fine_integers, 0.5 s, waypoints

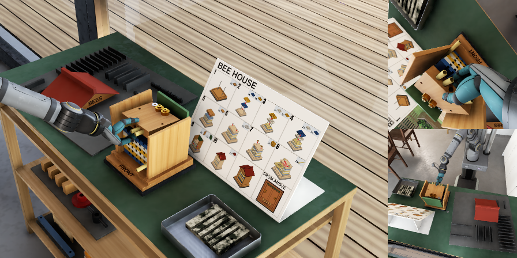R 613 -242 165, 100 -1 1, 1 -9 -100, 19, tips 11 22 105, 18 54 105, 3 53 105. Base. Camera -79 -1334 1131, 51 61 -60, 78 -63 1
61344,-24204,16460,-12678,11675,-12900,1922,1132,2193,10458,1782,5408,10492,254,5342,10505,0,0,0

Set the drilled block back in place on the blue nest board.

61467,-24030,17020,-12998,12732,-11380,2108,1131,2086,10459,1800,5516,10526,251,5446,10496,-6,-19,1
